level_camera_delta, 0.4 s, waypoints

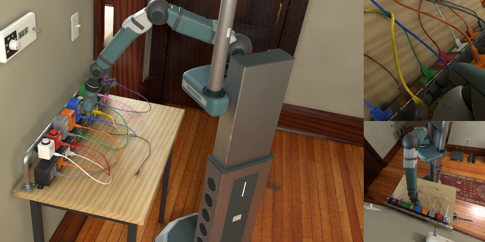R -300 1089 1670, -20 77 60, -19 57 -80, 0, tips 20 38 105, 19 56 109, 7 45 63. Base. Camera 1216, 6 55 83, 99 -11 0

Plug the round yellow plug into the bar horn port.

R488496501500500501501t501522484i505477481 B500500500
